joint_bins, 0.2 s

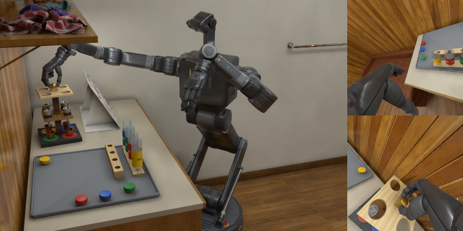R joints 109 65 -81 61 72 -79 20, 556 -588 1108, -1 0 -100, 90 -44 -1, 22, tips 15 28 124, 24 65 125, 6 65 125, -10 40 61, -21 40 55. L joints 93 34 -52 105 62 -110 56, 499 149 1135, -1 0 -100, -100 0 1, 96, tips 15 12 123, 21 -106 124, 4 -106 125, -13 -107 122, -28 -104 102. Torso joints 265. Base. Camera 1766 795 1665, -80 -46 -38, -50 86 1

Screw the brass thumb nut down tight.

133 114 114 127 95 100 211 19 128 130 128 128 127 128 128 128 128 128 128 127 128 128 127 128 128 128 128 128 128 128 255 128 128 128 128 128 128 128 128 128 128 128 128 128 128 128 128 128 128 128
